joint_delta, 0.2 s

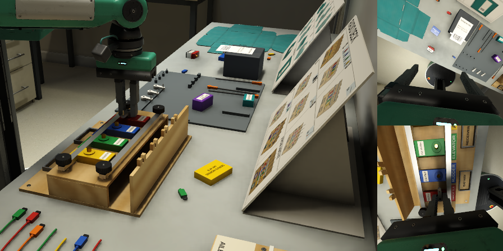R joints 58 91 -63 121 -93 85 130, 413 -486 77, 1 -1 -100, -98 18 -1, 14. L joints 117 30 -95 95 -66 97 -115, 561 113 319, 0 0 -100, 0 -100 0, 110. Torso joints 555. Base. Camera 526 -1298 431, 2 90 -43, 100 0 3

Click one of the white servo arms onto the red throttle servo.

R491495491495493488500486 L500497500494501502498500 T498
